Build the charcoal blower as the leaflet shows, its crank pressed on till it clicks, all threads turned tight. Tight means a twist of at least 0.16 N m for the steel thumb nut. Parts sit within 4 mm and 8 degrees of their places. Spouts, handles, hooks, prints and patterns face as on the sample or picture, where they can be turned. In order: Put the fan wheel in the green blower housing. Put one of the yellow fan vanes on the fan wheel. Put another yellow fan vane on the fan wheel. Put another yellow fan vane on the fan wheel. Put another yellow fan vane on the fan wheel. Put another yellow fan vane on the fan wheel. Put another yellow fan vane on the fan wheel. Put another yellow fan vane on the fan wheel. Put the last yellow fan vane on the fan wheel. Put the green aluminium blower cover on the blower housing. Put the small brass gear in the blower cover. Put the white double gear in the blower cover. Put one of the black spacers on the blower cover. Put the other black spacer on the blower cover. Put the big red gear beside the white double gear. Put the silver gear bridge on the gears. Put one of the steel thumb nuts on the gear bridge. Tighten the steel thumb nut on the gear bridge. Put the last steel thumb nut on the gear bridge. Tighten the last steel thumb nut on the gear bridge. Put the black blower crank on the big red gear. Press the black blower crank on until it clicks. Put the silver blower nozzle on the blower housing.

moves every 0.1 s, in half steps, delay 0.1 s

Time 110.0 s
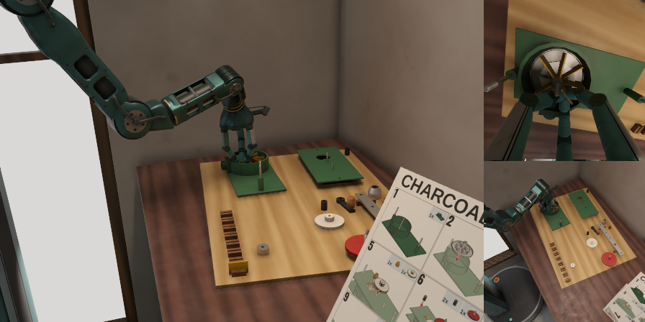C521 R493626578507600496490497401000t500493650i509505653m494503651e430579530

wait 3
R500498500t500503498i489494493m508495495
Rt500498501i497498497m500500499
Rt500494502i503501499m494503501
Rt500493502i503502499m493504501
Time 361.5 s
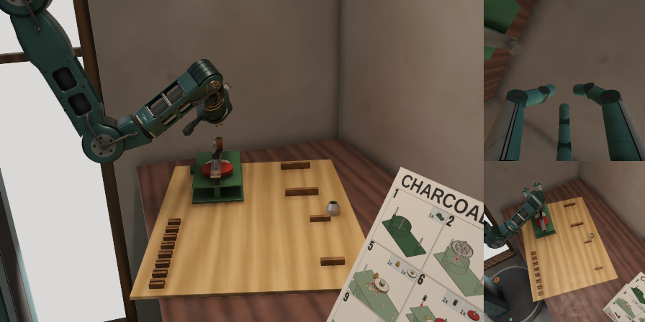C521 R474586582488524596468407519033t500475653i522513652m478512653e419586516

R484520487472464454500
R489520484470464454500
R492518478468462455500
R496516477469464460500
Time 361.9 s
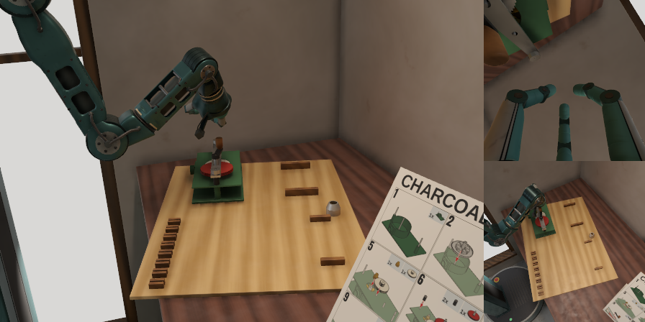C521 R471591580477546586438425524033t500475653i522513652m478512653e420586518

R499510484480478474500
hold
hold
hold
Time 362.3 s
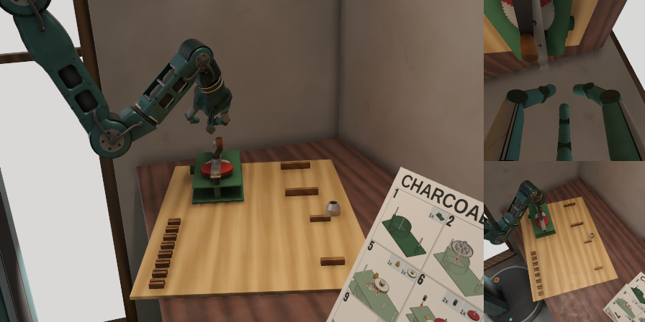C521 R470593576474563573421443521033t500475653i522513652m478512653e421586519

R501504486485484485500
R504510470469470468500
R507508461461464460500
R510504457460464462500
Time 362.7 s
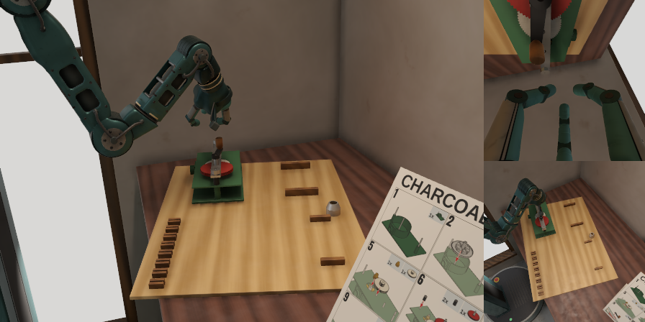C521 R471595571475576560411458517033t500475653i522513652m478512653e421585521

R513498454458462464500
R513494450456464465500
R515492450457466470500
R515494452460470472500
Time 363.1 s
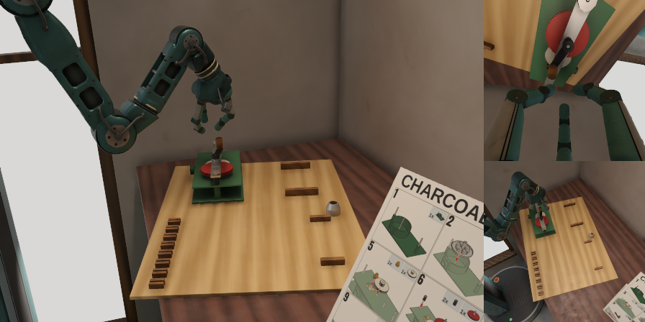C521 R473595562485593532402483503033t500475653i522513652m478512653e422584523

R514502460466476477500
R510512467473482483500
R508524477480486488500
R505532487489492494500
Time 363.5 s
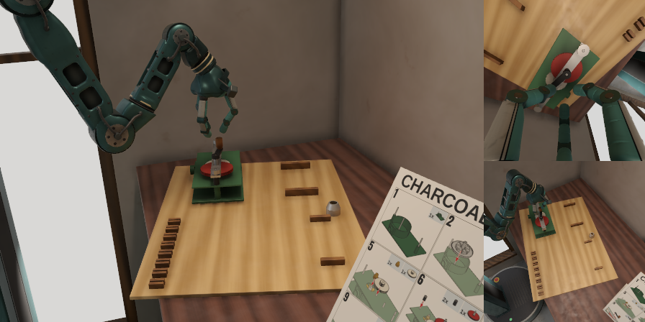C521 R477596552498600504401499486033t500475653i522513652m478512653e419585524

R501534494494496497500
R500530498
R500522500500500500500
R500516500
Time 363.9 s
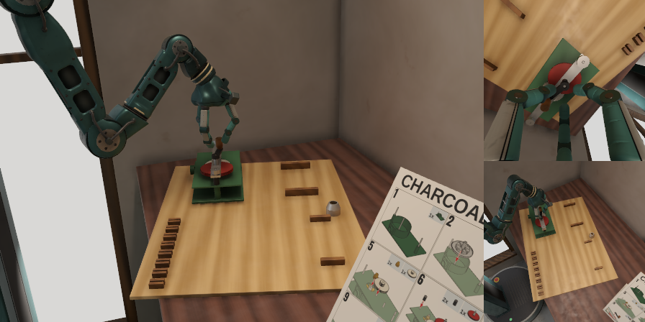C521 R477603550500600500402500483033t500475653i522513652m478512653e415587522

hold
hold
hold
R500504500
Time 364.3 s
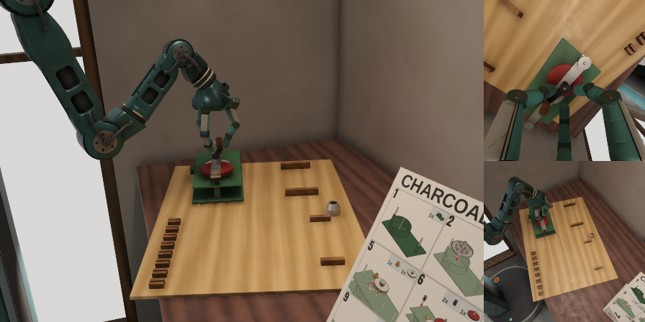C521 R477604550500600500401500483033t500475653i522513652m478512653e414587521

R500510500
R498518500
R498522500500498500500
R500524500
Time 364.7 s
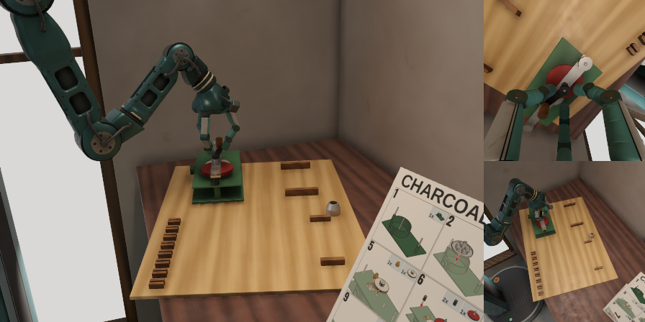C521 R477607550500600500401500483033t500475653i522513652m478512653e413587521

R500522500
R500518500
R500512500
hold
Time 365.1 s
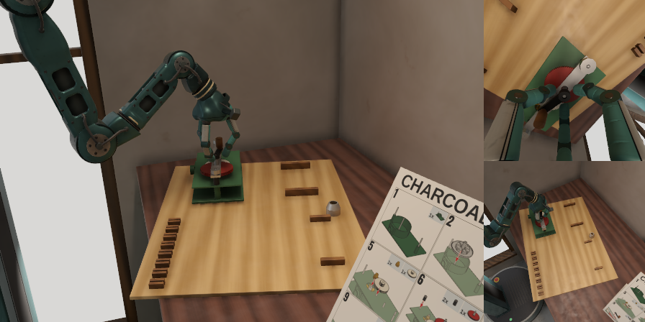C521 R477611550500600500402500482033t500475653i522513652m478512653e411588520

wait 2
Rt500505500i496498500m505497500
hold
Rt500506500i496498500m505497500
Rt500506500i496498500m505497500
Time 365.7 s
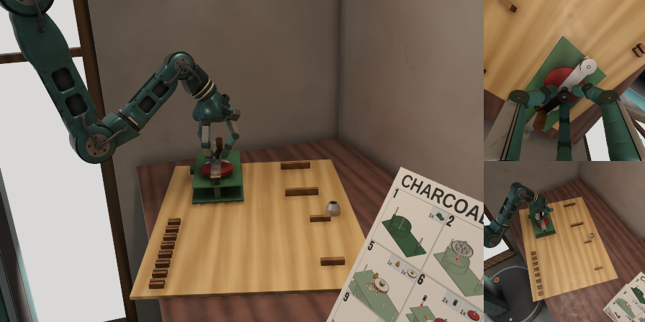C521 R477611550500600500402500482025t500480653i519511652m482510653e411588519

Rt500505500i496498500m505497500
Rt500506500i496498500m501499499
Rt500500499i496497500
Rt500503498i498499499m504498498
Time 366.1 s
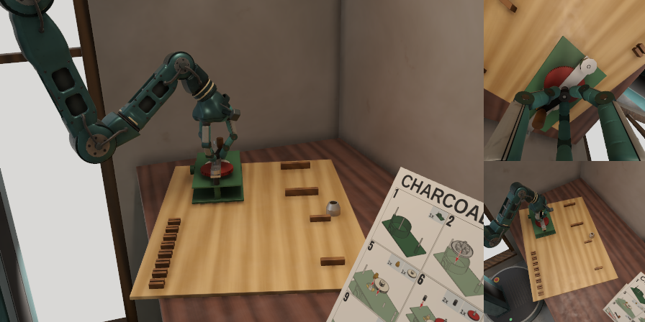C521 R477611551500600500402500482018t500484654i516509653m484509653e411588519

Rt500510495i489494494m515491493
Rt500517492i482490489m522487488
Rt500517492i482490489
Rm518489489
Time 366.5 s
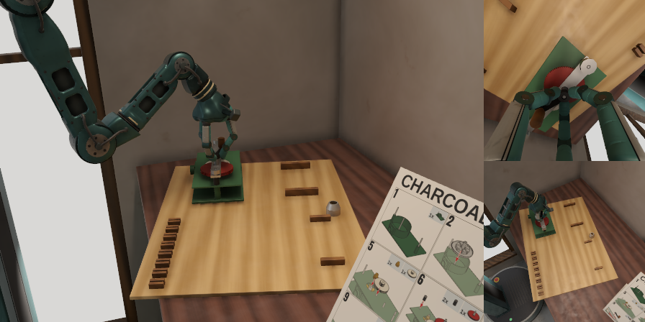C521 R477611550500600500402500482014t500484653i514508652m487507652e411588519

Rt500518491
Ri483490489m518489489
Ri482489489m519489489
Rt500519490m519488488
R500500500500504500500i482489488m520488487
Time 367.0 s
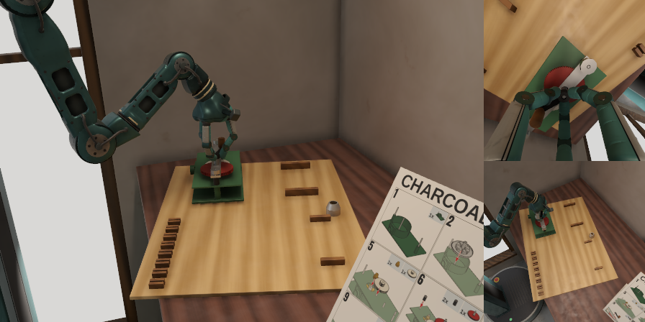C521 R477611551500600500402500482014t500484653i513508651m487507652e411588519

R500500500500510500500i482489488m520488487
R500500500500520500500i482488488m519488488
R500500500500528500500i482488489m519487488
R500500500500536500500i482488489m519487488
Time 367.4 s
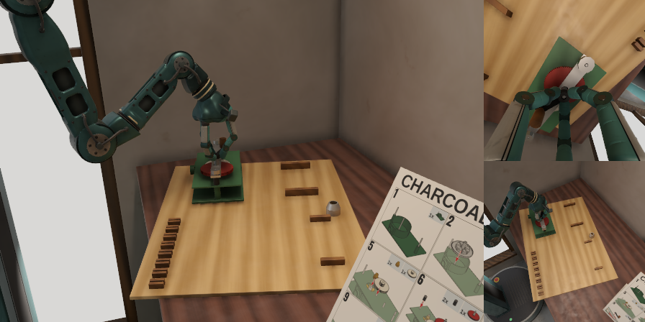C521 R477611551500600501400500495013t500484653i513507651m487507652e411588520

R500500500500546500500i482488489m519487488
R500500500500552500500i482488488m519487488
R500500500500552500500i482488488m519487488
R500500500500548502500i482488488m519487488
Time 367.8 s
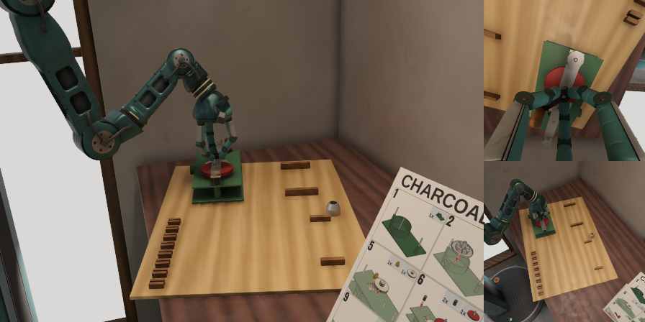C521 R477611550501600501403501525013t500484653i513508651m487507652e412588522

R500500500500542502500i483488488m519487488
R500500500500534500500i483488488m519487488
R500500500498524500500i483487489m518487488
R500500500498514500500i483487489m518487488
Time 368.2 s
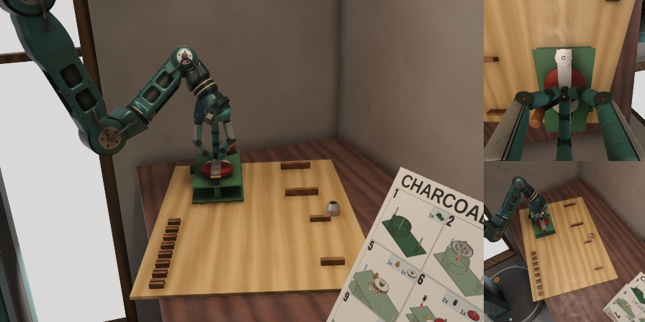C521 R477611550501600501415500553013t500484653i513507651m487507652e415586526

R500500500500506500500i483487489m518486488
Ri483487489m518486488
Rt500520490i483487489m518486488
Ri483487489m518486488
Rt500526484i475482480m526481480
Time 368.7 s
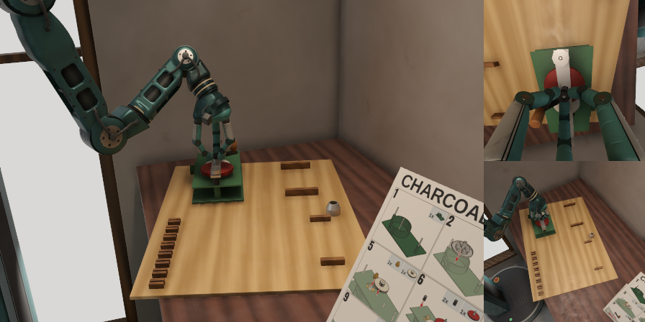C521 R477611550501600501417500555013t500484653i513508652m487507652e416586526

R500502500t500529482i472481477m529480477
R500506500i472480476m529480476
R500510500t500529481i472480477m529480476
R500512500t500531479i470479474m531479473
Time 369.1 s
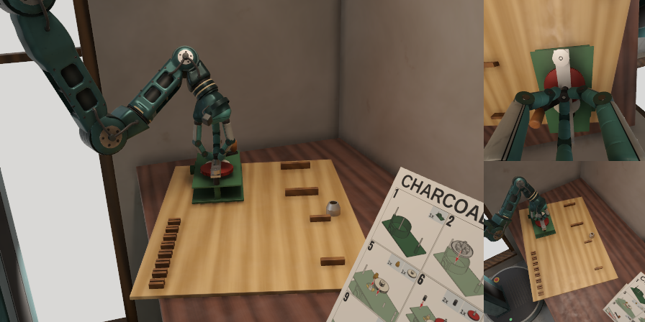C521 R477612551501600501417501555012t500485652i513507651m488507652e415586526

R500516500500500502500t500534476i467478470m534477469
R500518500t500535475i466477468m535476467
R500522498t500534476i467477469m535476468
R500524498i467477469m534476468
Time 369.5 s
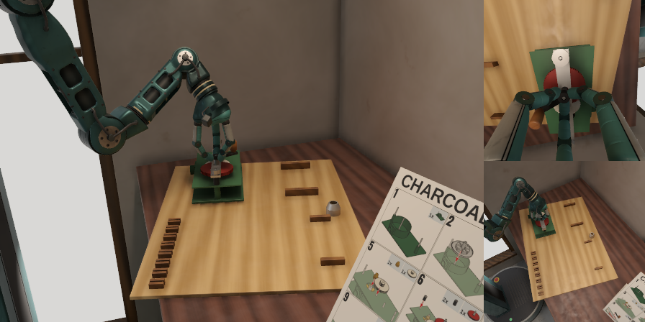C521 R477613551502600501417501555012t500485652i512507650m488507651e415586526

R500524498t500533477i465480468m537478465
R500526498
hold
R500522498
R500520498
R500514498
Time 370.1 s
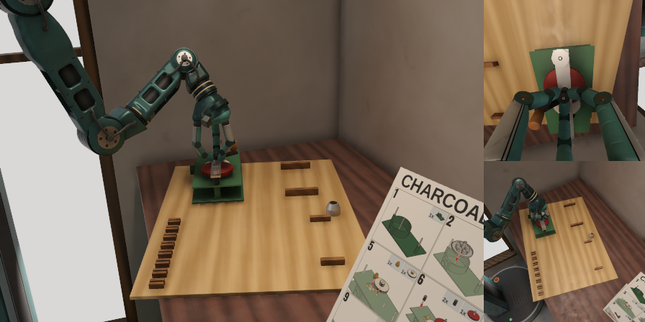C521 R477613551502600501417501555012t500485652i512507650m489507651e415586526

R500508498
R500504498
R500500498
R500500498
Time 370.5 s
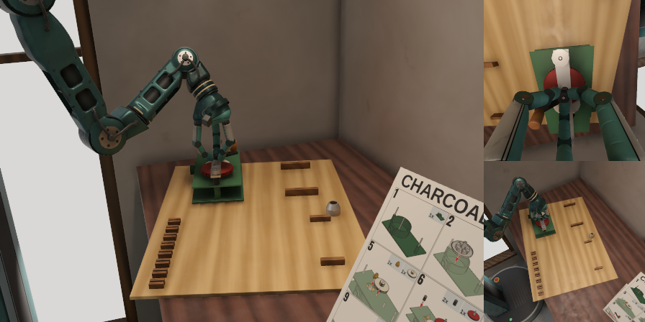C521 R477612551501600501417500555012t500484652i512507650m489507651e415586526

hold
hold
R500498500
R500496500
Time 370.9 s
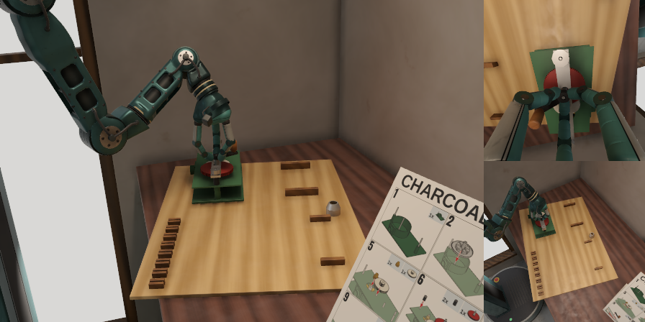C521 R477612550501600500417500555012t500484652i512507650m489507651e415586526

R500496500
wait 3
R500496500
R500494500
hold
hold
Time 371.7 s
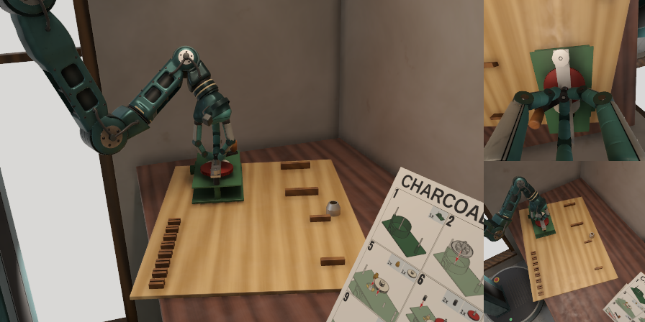C521 R477612551500600500417500555012t500484652i512507650m489507651e416586526

R498496500t500519490i480488487m521488486
R498498500t500499500i499500500m501500500
Ri501500500m499500500
Rt500499499i501500499m499500499
Rt500499499i501500499m499500499
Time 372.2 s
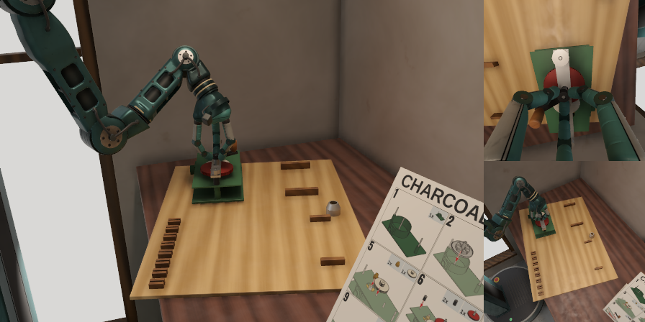C521 R477612551501600501417500555016t500482653i514508652m487508652e415586526

Rt500498499i501501499m499501499
R500494498t500498500i502501500
R500486498m499501500
R500480500500504498500i500500501
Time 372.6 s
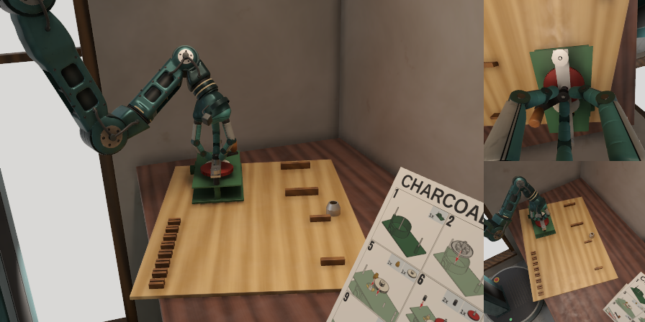C521 R477611550500600500417500555020t500480652i516509651m485509651e416586526

R500476500503508494500i500500501m498501500
R500472500508514491500i501501501m497502501
R500472500511520486500i502501501
R500478500516530481500t500499501i502501501
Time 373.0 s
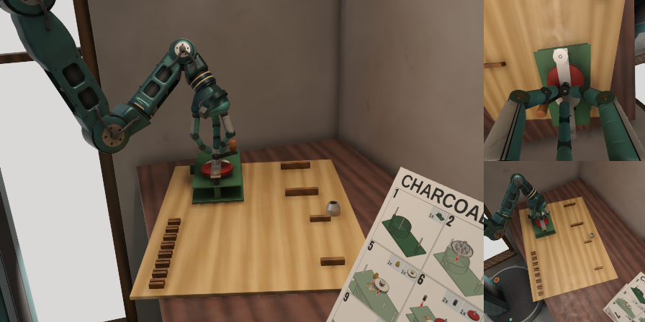C521 R477605551506600504421502562023t500479652i516509652m483510652e416586527

R500484500521538475500t500499500i502501500
R500492500526544472500t500499500
R500498502527546473500i501501500
R502500502533548474500
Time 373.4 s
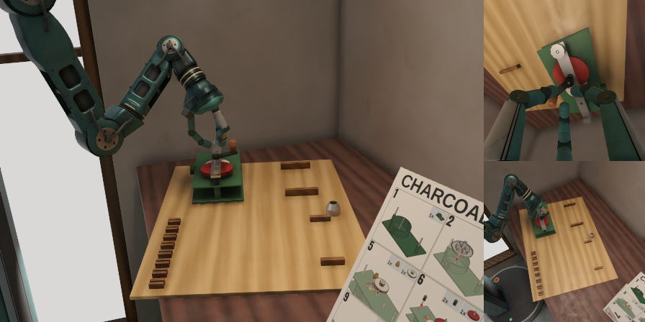C521 R478602551526595515442503582026t500478652i518510652m482510652e410588523

R502500502537548474500
R502502500539548479500
R502502500542546481500
R504500503543544486500
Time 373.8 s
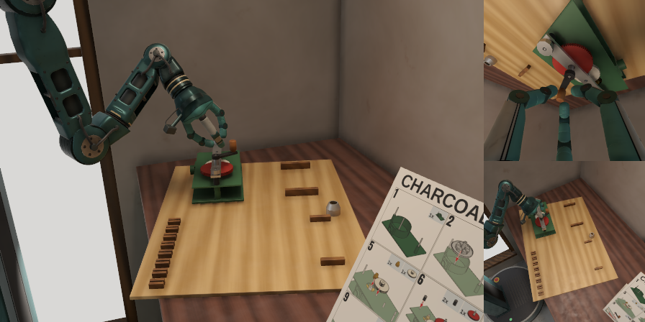C521 R479602552547585525469489594026t500478652i519511652m482510652e405589519

R504500503547544488500
R506500503548544493500
R504500501550542495500
R506500501551542499500
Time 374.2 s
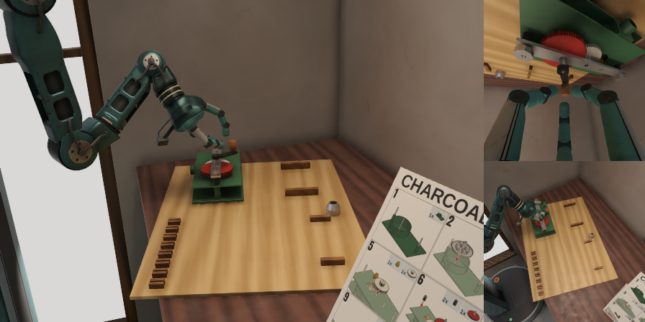C521 R480602552563570533497460591026t500478652i519511652m482510652e400590515

R504500503552540504500
R506500503551538508500
R506500503551538512500
R506498503552536514500
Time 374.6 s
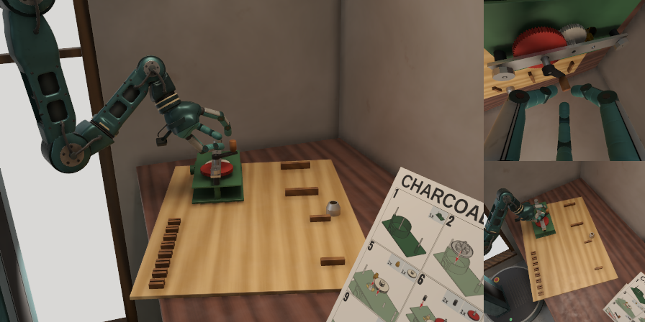C521 R481602553573557537525427563026t500478652i519511652m482510652e397591512

R506498503552536518500
R506498503551536522500
R507498503551536524500
R507498503548536525500
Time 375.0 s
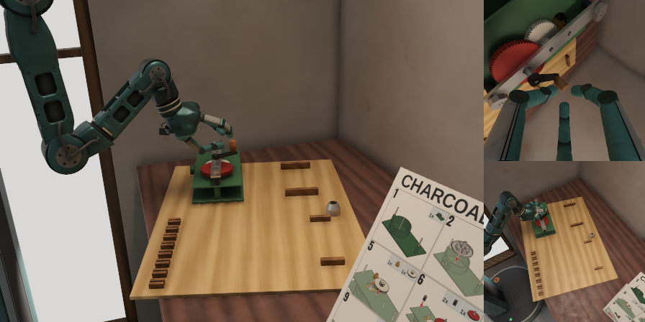C521 R482601554576554538545416529026t500478652i519511652m482510652e397591511

R507498503545534529500
R506498503545534531500
R506498503543536532500
R507498503540538536500
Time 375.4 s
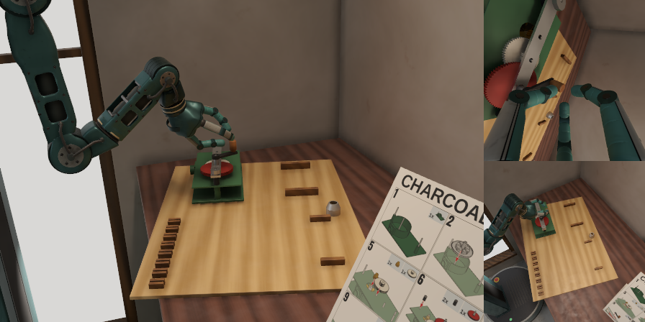C521 R484601554574557536565427481026t500478652i519511652m482510652e401590512

R507498505538538538500
R507498505533540541500
R507496503527540542500
R507496503523540543500
